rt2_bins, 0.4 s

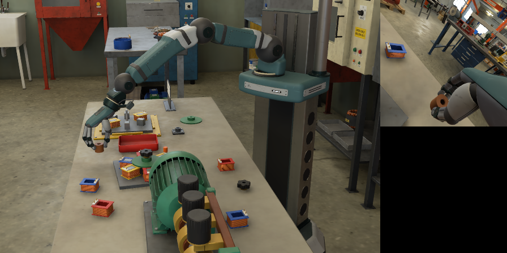R 791 -217 67, 4 8 -100, 91 -42 0, 24, tips 15 26 124, 21 65 125, 3 66 125. Base. Camera 1713 1064 681, -70 -64 -33, -67 74 -1

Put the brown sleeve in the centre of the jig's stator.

0 67 66 154 128 127 100 229 128 128 128 128 128 128 128 128 128 128 128 128
